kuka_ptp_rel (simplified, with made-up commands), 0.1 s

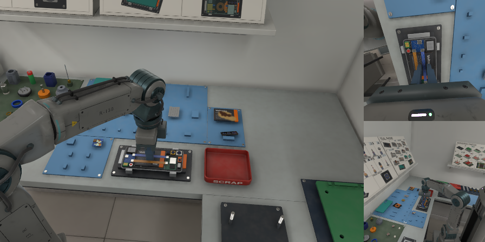R joints 80 -12 34 111 7 79 -129, 311 -209 31, 0 0 -100, 99 -17 0, 12. Torso joints 159. Base. Camera -253 -221 666, 73 -9 -67, -10 -99 3

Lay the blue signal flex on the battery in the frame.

PTP_REL {A1 -0.05, A2 -0.07, A3 -0.13, A4 -0.33, A5 0.01, A6 0.40, A7 -0.04}
GRIP(12.3)
